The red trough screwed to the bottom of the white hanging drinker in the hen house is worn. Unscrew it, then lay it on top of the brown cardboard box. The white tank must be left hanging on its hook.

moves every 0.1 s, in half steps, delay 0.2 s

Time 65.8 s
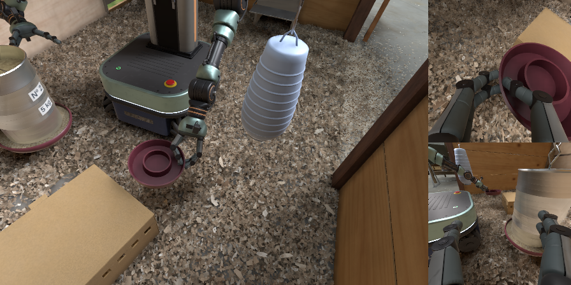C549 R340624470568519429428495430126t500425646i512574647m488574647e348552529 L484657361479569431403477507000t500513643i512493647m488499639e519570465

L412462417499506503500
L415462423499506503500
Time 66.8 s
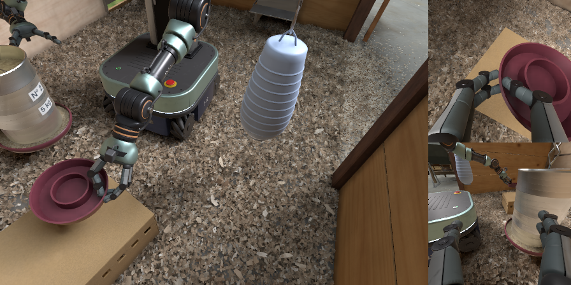C549 R340624470568519429428495430126t500425646i512574647m488574647e348552529 L440638323470570435405479521000t500513643i512493647m488499639e489569430

hold
hold
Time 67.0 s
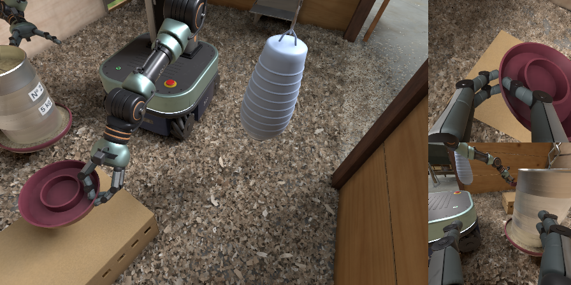C549 R340624470568519429428495430126t500425646i512574647m488574647e348552529 L437636321469570436405480523000t500513643i512493647m488499639e486568427

hold
hold
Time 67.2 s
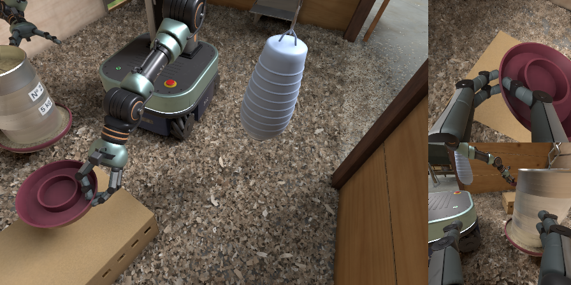C549 R340624470568519429428495430126t500425646i512574647m488574647e348552529 L437636321469571436405480524000t500513643i512493647m488499639e486567426

hold
hold
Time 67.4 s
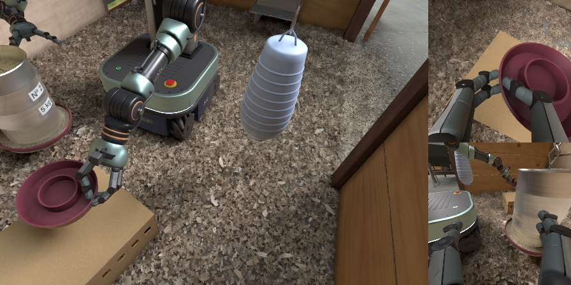C549 R340624470568519429428495430126t500425646i512574647m488574647e348552529 L437636321469570436405480524000t500513643i512493647m488499639e486567426

L503496501
hold
hold
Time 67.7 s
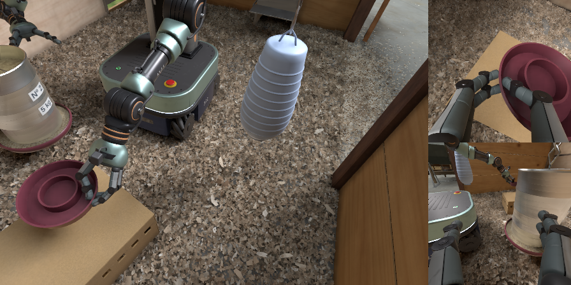C549 R340624470568519429428495430126t500425646i512574647m488574647e348552529 L437636321469570436405480524000t500513643i512493647m488499639e486567426

hold
R501504502 L500502500
R501516502e499520498 L500516500e500518500
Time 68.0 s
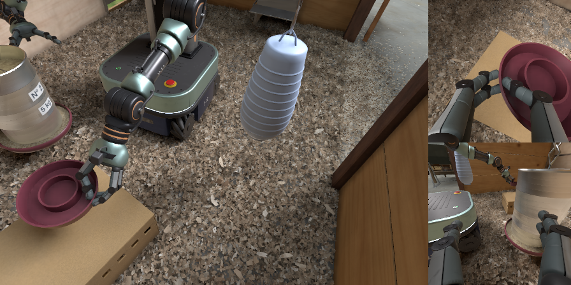C549 R340624470568519429428495430126t500425646i512574647m488574647e348552529 L437636321469570436405480524000t500513643i512493647m488499639e486567426

R502532499e500536500 L502532499e500536500
R502544499e499546498 L503544501e500546500
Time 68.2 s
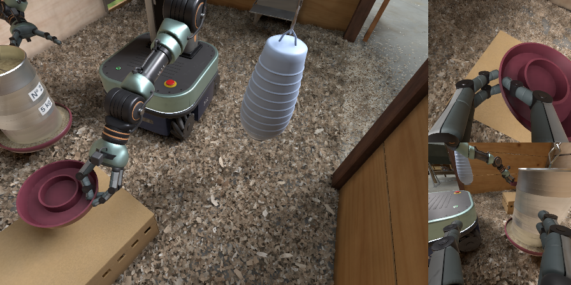C549 R340625470568519429428495430126t500425646i512574647m488574647e348552529 L437636321469570436405480524000t500513643i512493647m488499639e486567426

R500544500e501546493 L500544500e499542498
R500536500e499540498 L500538500e500542500
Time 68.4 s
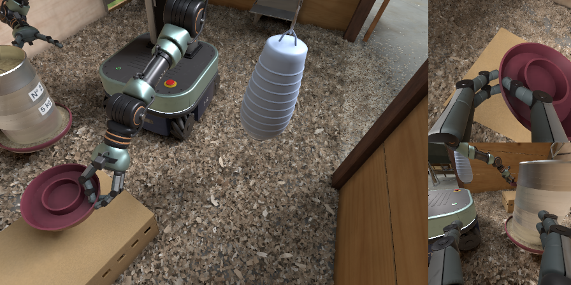C549 R340629470568519429428495430126t500425646i512574647m488574647e349556529 L437641321469571436405480524000t500513643i512493647m488499639e486571426

R500524500e498528510 L500522500e500536504
hold
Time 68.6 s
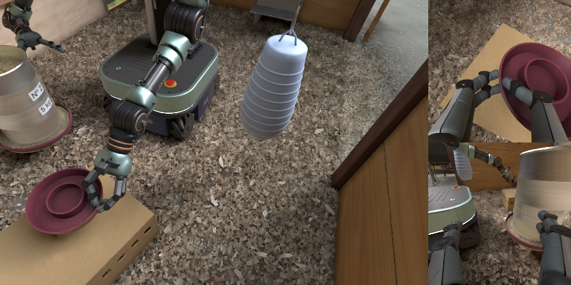C549 R340634470568519429428495430126t500425646i512574647m488574647e349561528 L437646321469571436405480524000t500513643i512493647m488499639e486575426

hold
hold
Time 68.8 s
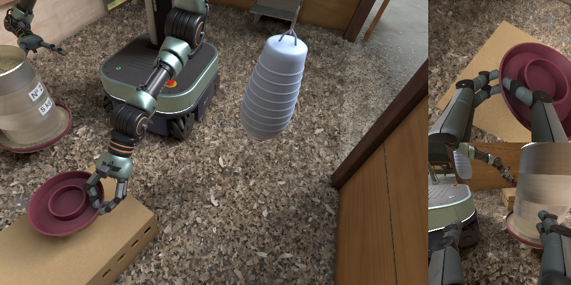C549 R340636470568519429428495430126t500425646i512574647m488574647e348565529 L437648320469570436405480524000t500513643i512493647m488499639e486580426

hold
hold
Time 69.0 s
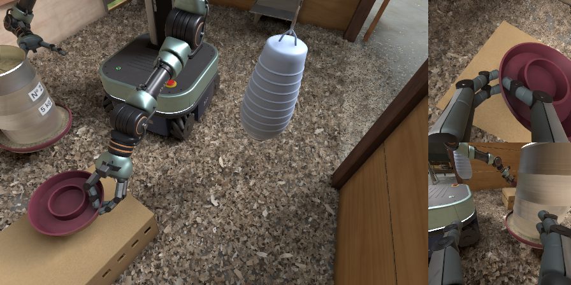C549 R340636470568519429428495430126t500425646i512574647m488574647e348564529 L437648321469570436405480524000t500513643i512493647m488499639e486580426

L500516496495506496500
L498532492491512491500
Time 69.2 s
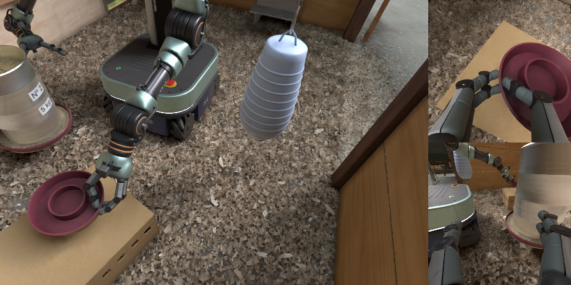C549 R340636470568519429428495430126t500425646i512574647m488574647e348565529 L437648321469570436405480524000t500513643i512493647m488499639e486580426

L497540490490516489500
L497538490490514489500
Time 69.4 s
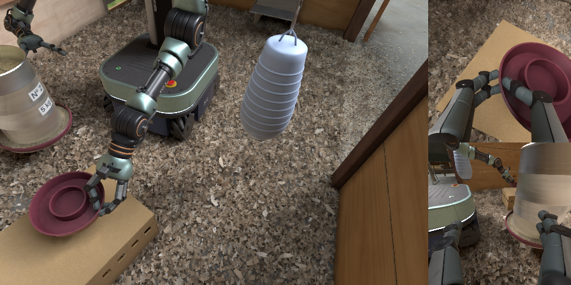C549 R340636470568519429428495430126t500425646i512574647m488574647e348565529 L437651320469570436405483527000t500513642i512493647m488499639e486579425

L500530496493508495500
L500522500
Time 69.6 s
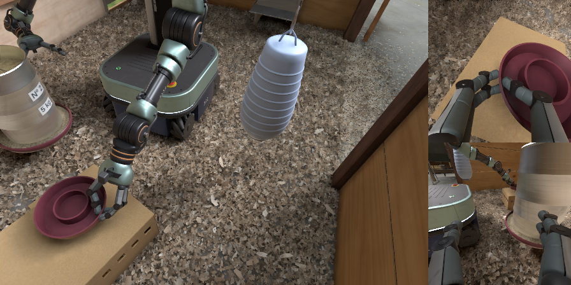C549 R340636470568519429428495430126t500425646i512574647m488574647e348565529 L437655319468569435406488533000t500513642i512493647m488499639e485578422

L501518502
L500512500500500500500
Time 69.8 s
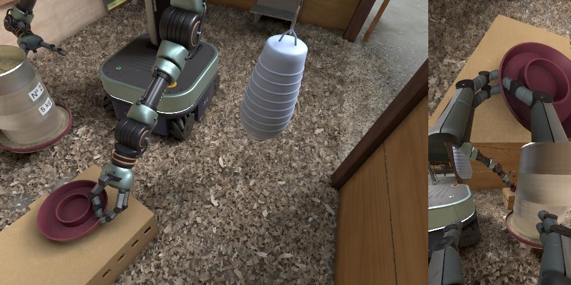C549 R340636470568519429428495430126t500425646i512574647m488574647e348565529 L437659318468568434407490535000t500513642i512493647m488499639e484576417

hold
hold
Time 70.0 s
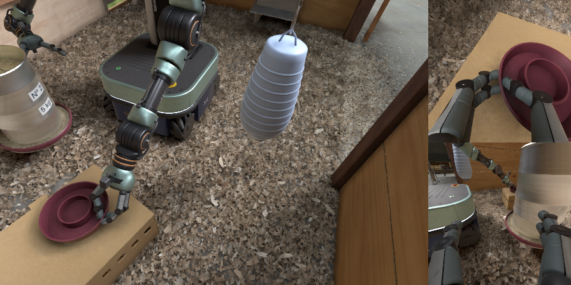C549 R340636470568519429428495430126t500425646i512574647m488574647e348565529 L437661319468568434407490535000t500513642i512493647m488499639e483575416

hold
hold
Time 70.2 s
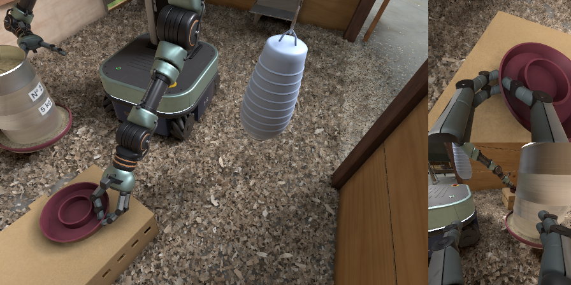C549 R340636470568519429428495430126t500425646i512574647m488574647e348565529 L436661318468568434407490535000t500513642i512493647m488499639e483574415

hold
hold
L498500501
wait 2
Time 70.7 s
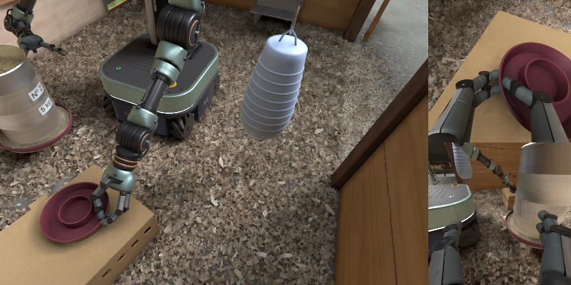C549 R340636470568519429428495430126t500425646i512574647m488574647e348565529 L437661318468568434407490535000t500513642i512493647m488499639e483574415

L500496500
hold
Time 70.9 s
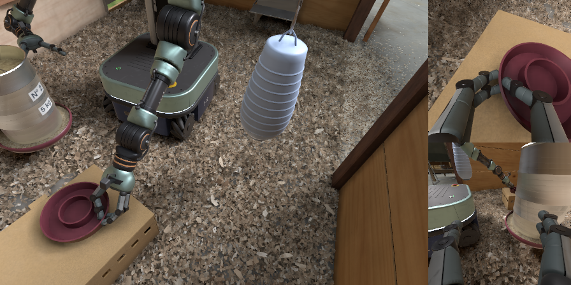C549 R340636470568519429428495430126t500425646i512574647m488574647e348565529 L436661318468568434407490535000t500513642i512492647m488499639e482574415

Lt500513500i500492500m500493505
Lt500511499i500493499m500492505
Lt500510499i500493499m500490506
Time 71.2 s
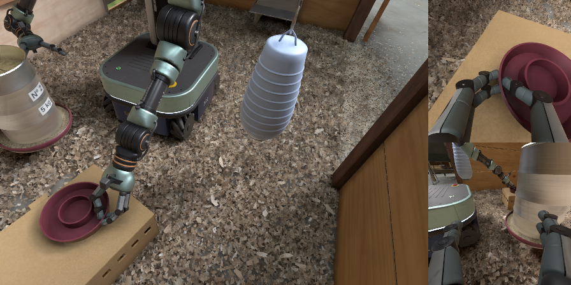C549 R340636470568519429428495430126t500425646i512574647m488574647e348565529 L436661318468568434407490535000t500513642i512493647m488499639e482574415

Lt500510501i500496500m500494504
Lt500506503i500499501m500500502
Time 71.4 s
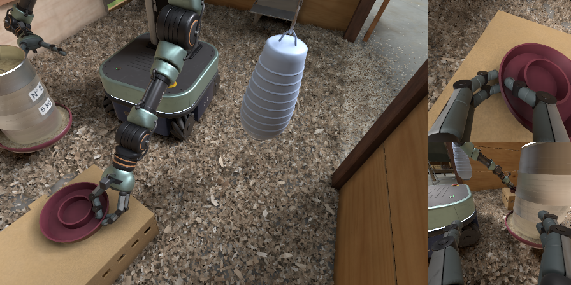C549 R340636470568519429428495430126t500425646i512574647m488574647e348565529 L436661318468568434407490535011t500520642i512488647m488496642e482574415

Lm500503500
Lt500501502i500501500
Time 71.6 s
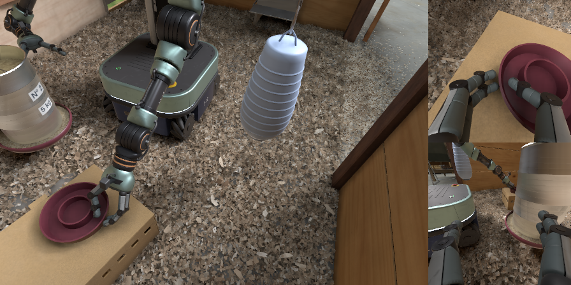C549 R340636470568519429428495430126t500425646i512574647m488574647e348565529 L436661318468568434407490535022t500526642i512485647m488490646e482574415

hold
Lt500500501
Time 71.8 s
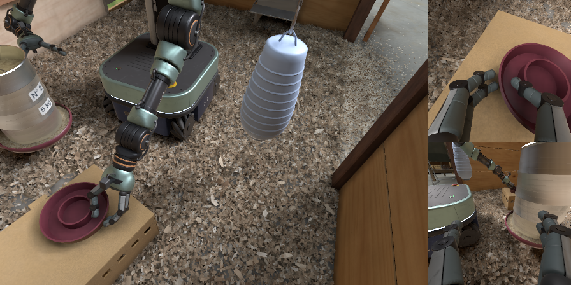C549 R340636470568519429428495430126t500425646i512574647m488574647e348565529 L436661318468568434407490535023t500529644i512485647m488492646e482574415

Lm500501500
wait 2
L504492500t500496500i500490500m500483501
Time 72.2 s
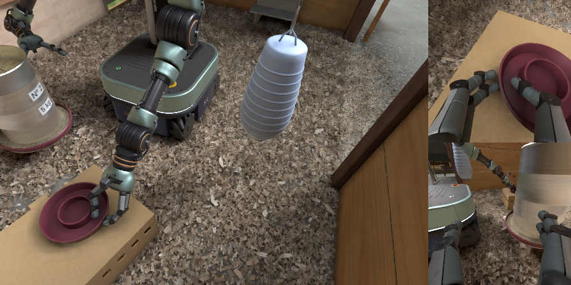C549 R340636470568519429428495430126t500425646i512574647m488574647e348565529 L436661318468568434407490535022t500529645i512486647m488494645e482574415

L510484497t500505500i500482500m500480501
L514474497t500514500i500477500m500475501
L514464497t500518500i500478500m500475501
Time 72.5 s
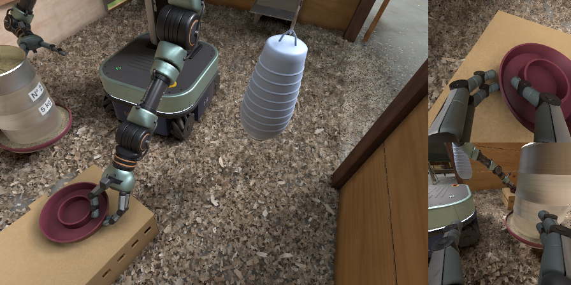C549 R340636470568519429428495430126t500425646i512574647m488574647e348565529 L436660318468568434407490535023t500528645i512484647m488491646e483575416

L514452506m500480500
L514444513t500506500
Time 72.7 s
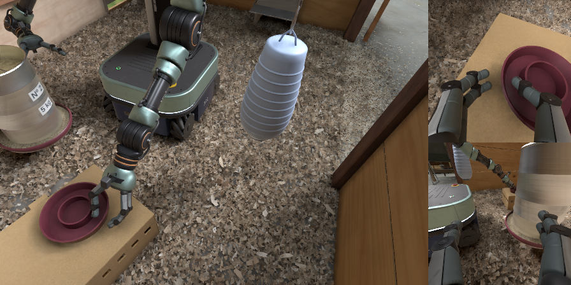C549 R340636470568519429428495430126t500425646i512574647m488574647e348565529 L438657318468568434407490535050t500536646i512467647m488472647e486577420

L510446524
L503452532
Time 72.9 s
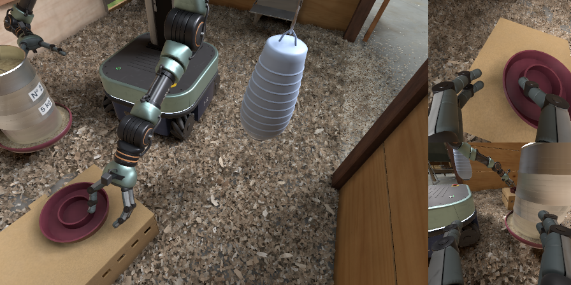C549 R340636470568519429428495430126t500425646i512574647m488574647e348565529 L439653318468568434407490535066t500543646i512459647m488461647e487579422

L500454538
L502452539
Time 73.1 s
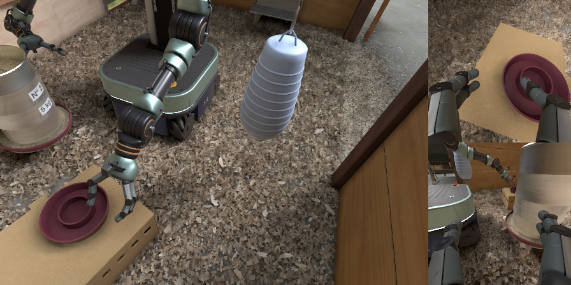C549 R340636470568519429428495430126t500425646i512574647m488574647e348565529 L441646322468568434407490535072t500545646i512457647m488456647e489582431

L513440547
L522432554
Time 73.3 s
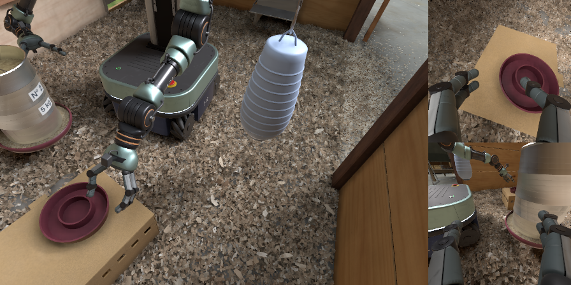C549 R340636470568519429428495430126t500425646i512574647m488574647e348565529 L441643325468568434407490535072t500545646i512456647m488456647e490583434

L517450536
L506480512
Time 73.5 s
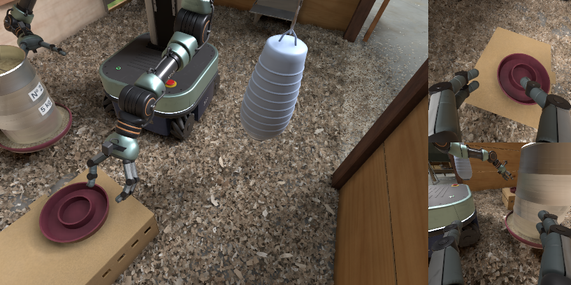C549 R340636470568519429428495430126t500425646i512574647m488574647e348565529 L442637330468568434407490535072t500545646i512456647m488456647e491584440

hold
hold
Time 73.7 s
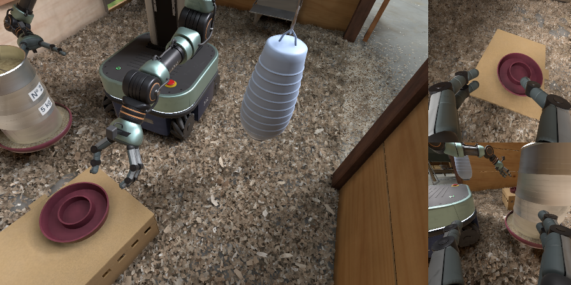C549 R340636470568519429428494430126t500425646i512574647m488574647e348565529 L444631334468568434407490535072t500545646i512456647m488456647e493585446

hold
hold
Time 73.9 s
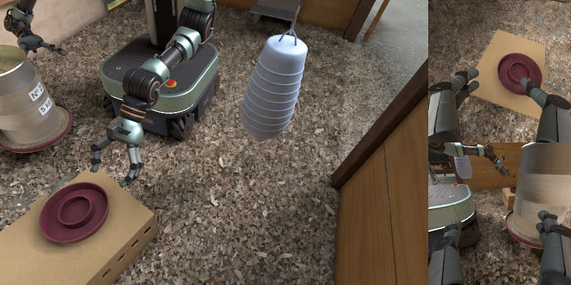C549 R340636470568519429428495430126t500425646i512574647m488574647e348565529 L444631334468568434407490535072t500545646i512456647m488456647e493585446

hold
L502498499
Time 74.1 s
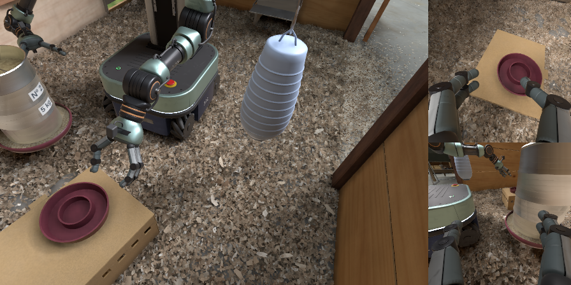C549 R340636470568519429428495430126t500425646i512574647m488574647e348565529 L444631334468568434407490535072t500545646i512456647m488456647e493585446

hold
hold
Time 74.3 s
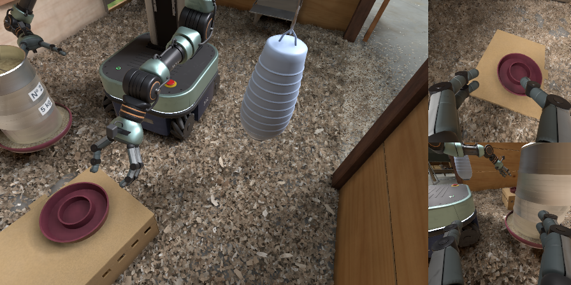C549 R340636470568519429428495430126t500425646i512574647m488574647e348565529 L444631334468568434407490535072t500545646i512456647m488456647e493585446

hold
hold
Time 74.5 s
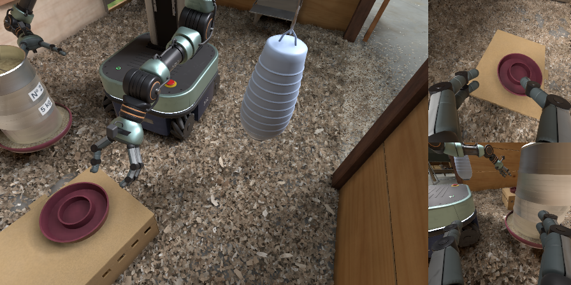C549 R340636470568519429428495430126t500425646i512574647m488574647e348565529 L444631334468568434407490535072t500545646i512456647m488456647e493585446

hold
hold
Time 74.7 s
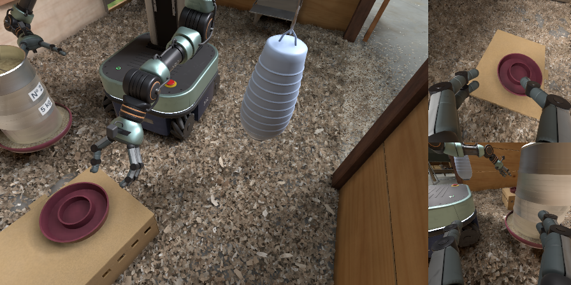C549 R340636470568519429428495430126t500425646i512574647m488574647e348565529 L444631334468568434407490535072t500545646i512456647m488456647e493585446

done
